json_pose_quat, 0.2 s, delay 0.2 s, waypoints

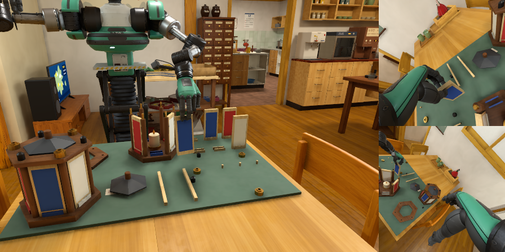R 444 -303 558, 0 1 -100, 94 35 1, 96, tips 15 -12 123, 21 106 124, 4 106 125, -13 107 122, -28 104 102. L 646 222 202, -2 -2 -100, -100 0 2, 7, tips 16 -39 124, 22 -62 124, 4 -60 122, -10 -40 66, -21 -39 60. Base. Camera 1469 52 468, -92 21 -34, 23 97 0
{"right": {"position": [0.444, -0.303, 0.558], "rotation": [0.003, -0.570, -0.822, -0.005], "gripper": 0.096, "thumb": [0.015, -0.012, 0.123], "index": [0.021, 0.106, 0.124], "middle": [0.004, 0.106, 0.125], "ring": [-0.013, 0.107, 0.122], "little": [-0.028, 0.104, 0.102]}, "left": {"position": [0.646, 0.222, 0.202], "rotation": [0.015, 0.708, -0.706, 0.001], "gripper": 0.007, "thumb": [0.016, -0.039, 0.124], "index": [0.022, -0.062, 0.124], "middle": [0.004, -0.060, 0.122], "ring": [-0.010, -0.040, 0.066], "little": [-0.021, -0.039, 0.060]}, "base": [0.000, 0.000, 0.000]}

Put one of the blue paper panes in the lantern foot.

{"right": {"position": [0.443, -0.303, 0.558], "rotation": [0.003, -0.573, -0.819, -0.006]}, "left": {"position": [0.628, 0.140, 0.199], "rotation": [-0.001, 0.709, -0.706, 0.000], "gripper": 0.000, "thumb": [0.016, -0.053, 0.119], "index": [0.021, -0.056, 0.122], "middle": [0.004, -0.053, 0.119], "little": [-0.021, -0.039, 0.059]}}
